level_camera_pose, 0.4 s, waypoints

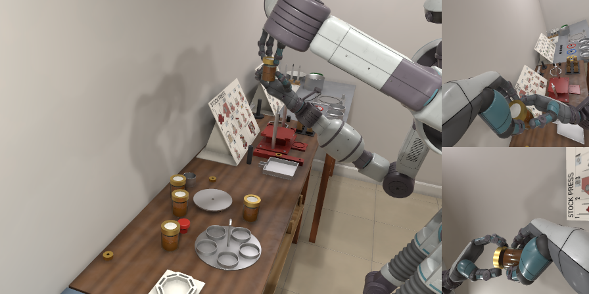R 216 419 1533, -45 -70 -55, -77 0 64, 47, tips 21 24 153, 33 90 154, 9 92 154. L 211 360 1526, -2 100 2, 40 3 -92, 49, tips 22 -22 153, 33 -91 155, 8 -92 155. Base. Camera 862, 3 43 90, 100 -7 0
R554605633455430445423500564047t500500500i500500500m500500500 L553590631498600502540503408049t500500500i500500500m500500500 B500500500

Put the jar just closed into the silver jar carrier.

R554605633455430445423499564032t503535491i498484497m499483495 L553590632500600503482503402034t501465491i498518496m500516495
